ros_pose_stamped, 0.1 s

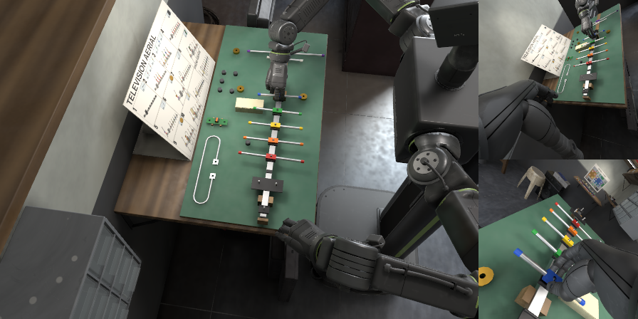R 445 -156 68, 0 0 -100, 0 100 0, 10, tips 12 27 104, 20 50 105, 6 50 105, -9 36 47, -18 35 43. L 344 418 302, 0 0 -100, -70 72 0, 81, tips 13 10 103, 18 -89 104, 3 -90 105, -11 -90 102, -24 -88 86. Base. Camera 419 700 1122, 10 -49 -87, -99 -16 -2
right_pose: {position: {x: 0.4453, y: -0.1557, z: 0.0684}, orientation: {x: 0.000, y: 1.000, z: 0.000, w: 0.001}}
right_gripper: {position: 0.0104}
right_thumb: {thumb_x: 0.0121, thumb_y: 0.0270, thumb_z: 0.1041}
right_index: {index_x: 0.0203, index_y: 0.0497, index_z: 0.1046}
right_middle: {middle_x: 0.0057, middle_y: 0.0503, middle_z: 0.1049}
right_ring: {ring_x: -0.0088, ring_y: 0.0357, ring_z: 0.0469}
right_little: {little_x: -0.0182, little_y: 0.0351, little_z: 0.0425}
left_pose: {position: {x: 0.3445, y: 0.4183, z: 0.3022}, orientation: {x: 0.375, y: -0.927, z: -0.001, w: 0.001}}
left_gripper: {position: 0.0806}
left_thumb: {thumb_x: 0.0127, thumb_y: 0.0104, thumb_z: 0.1033}
left_index: {index_x: 0.0177, index_y: -0.0890, index_z: 0.1042}
left_middle: {middle_x: 0.0033, middle_y: -0.0895, middle_z: 0.1052}
left_ring: {ring_x: -0.0105, ring_y: -0.0901, ring_z: 0.1021}
left_little: {little_x: -0.0236, little_y: -0.0879, little_z: 0.0857}
base: {forward: 0.0000, left: 0.0000, turn_left: 0.000}

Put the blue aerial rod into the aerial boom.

right_pose: {position: {x: 0.4454, y: -0.1557, z: 0.0644}, orientation: {x: 0.000, y: 1.000, z: 0.000, w: 0.002}}
right_gripper: {position: 0.0000}
right_thumb: {thumb_x: 0.0131, thumb_y: 0.0330, thumb_z: 0.1021}
right_index: {index_x: 0.0193, index_y: 0.0477, index_z: 0.1036}
right_middle: {middle_x: 0.0058, middle_y: 0.0473, middle_z: 0.1039}
right_ring: {ring_x: -0.0090, ring_y: 0.0359, ring_z: 0.0467}
right_little: {little_x: -0.0177, little_y: 0.0343, little_z: 0.0431}
left_pose: {position: {x: 0.3445, y: 0.4185, z: 0.3021}, orientation: {x: 0.375, y: -0.927, z: -0.001, w: 0.001}}
base: {forward: -0.0001, left: 0.0001, turn_left: 0.000}
